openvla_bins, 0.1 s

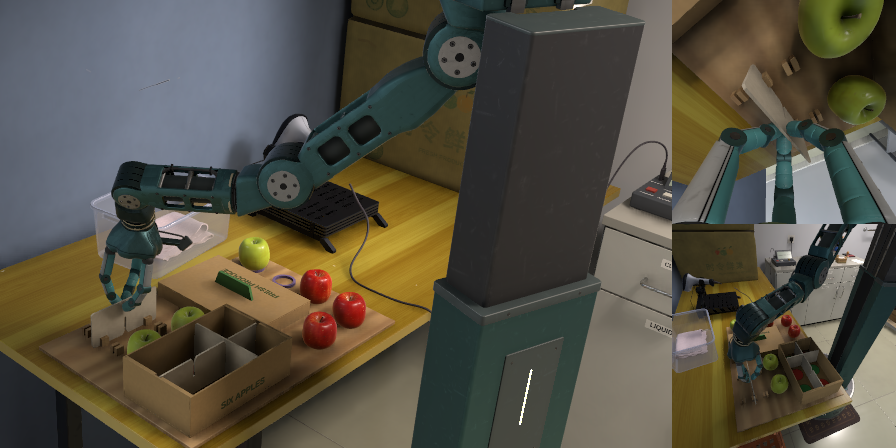R -382 137 1707, -24 94 25, -12 22 -97, 3, tips 0 -10 152, 10 6 153, -6 4 153. Base. Camera 1714, 9 -90 -44

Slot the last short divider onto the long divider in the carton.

128 125 126 128 128 128 48 128 135 122 120 124 117 136 123 118 128 128 128
